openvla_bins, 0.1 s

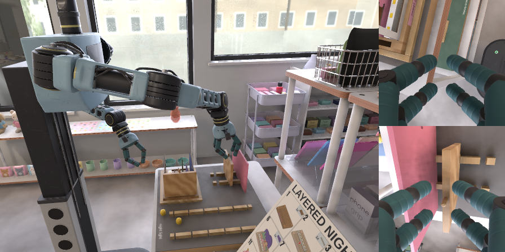R 157 104 963, 27 88 40, -96 28 2, 21, tips 19 -18 131, 19 19 131, -19 18 131, -19 -18 131. L -216 157 1055, 49 87 -2, -87 48 -13, 9, tips 19 13 131, 19 -13 131, -19 -13 131, -19 13 131. Base. Camera 637, -2 -92 -39

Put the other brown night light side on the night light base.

128 132 130 128 128 128 48 128 128 128 128 128 128 128 128 128 128 128 128 128 128 128 128 128 128 21 128 128 128 128 128 128 128 128 128 128 128 128 128 128 128
